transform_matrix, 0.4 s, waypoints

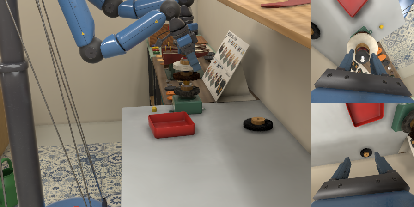R 539 -344 273, 38 -8 -92, 20 98 0, 72. L 598 -87 269, 0 0 -100, -51 86 0, 50. Base. Camera -56 -1913 682, 25 91 -32, 96 -28 -4
right matrix: -0.900 0.205 0.384 0.539 0.188 0.979 -0.081 -0.344 -0.393 -0.001 -0.920 0.273; gripper: 0.072
left matrix: -0.860 -0.511 -0.001 0.598 -0.511 0.860 0.000 -0.087 0.001 0.000 -1.000 0.269; gripper: 0.050
base: 0.000 0.000 0.000

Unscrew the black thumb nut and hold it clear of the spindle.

right matrix: -0.900 0.205 0.384 0.539 0.188 0.979 -0.081 -0.344 -0.393 0.000 -0.920 0.273
left matrix: -0.938 0.347 -0.005 0.599 0.347 0.938 0.004 -0.087 0.006 0.002 -1.000 0.269
